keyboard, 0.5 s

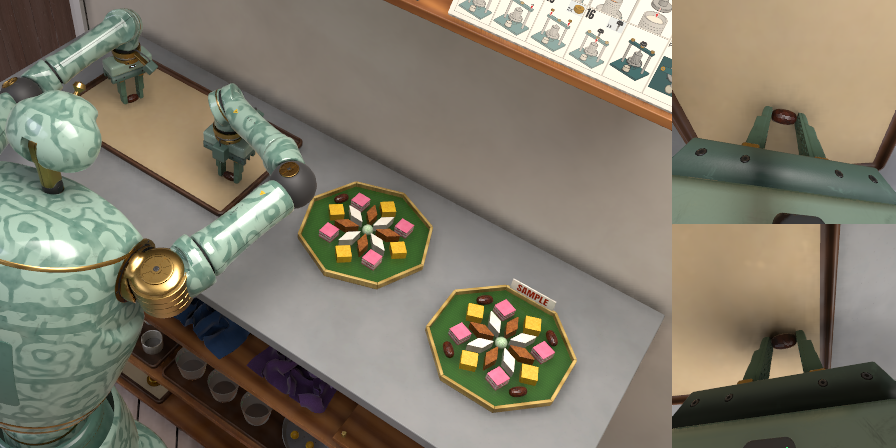R -143 1354 1356, 0 100 0, 87 0 -49, 34. L -412 1355 1616, -1 100 -1, -79 -1 -62, 33. Base. Camera 1377, 6 74 67, 100 -8 0

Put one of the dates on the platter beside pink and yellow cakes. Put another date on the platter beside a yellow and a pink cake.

R> d1 r29 x3 L> d1 r30 s1 q1 x2
